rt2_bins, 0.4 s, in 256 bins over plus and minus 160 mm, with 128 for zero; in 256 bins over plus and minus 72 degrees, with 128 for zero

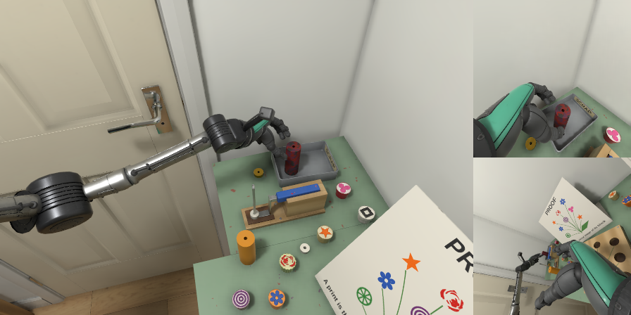R 440 -46 241, -13 99 10, 95 15 -26, 96, tips 15 -12 123, 21 106 124, 4 106 125, -13 107 122, -28 104 102. L 652 492 114, 59 -18 -79, -31 -95 -2, 57, tips 15 -11 125, 24 -83 125, 7 -83 125, -10 -41 61, -22 -41 55. Base. Camera 473 -11 691, 7 65 -76, 98 -19 -7

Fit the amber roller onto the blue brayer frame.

0 128 128 128 128 128 128 0 128 128 128 128 128 128 128 128 128 128 128 128 128 128 128 93 92 158 128 128 121 102 128 128 128 128 128 128 128 128 128 128 127 131 129 129 131 128 128 128
